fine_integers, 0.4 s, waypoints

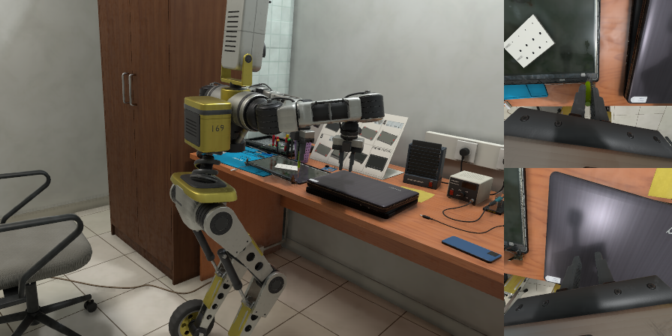R 458 -143 856, 4 4 -100, 62 -79 0, 26. L 372 40 860, -1 2 -100, -5 -100 -2, 10. Base. Camera -671 -1324 1320, 49 82 -29, 86 -50 4
45844,-14280,85646,-29475,-10178,-811,2616,37187,3996,86046,-31175,779,114,1021,0,0,0

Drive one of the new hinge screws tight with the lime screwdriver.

45839,-14317,85631,-29465,-10224,-738,2616,37093,3910,85844,-27212,15452,275,20,-11,0,2
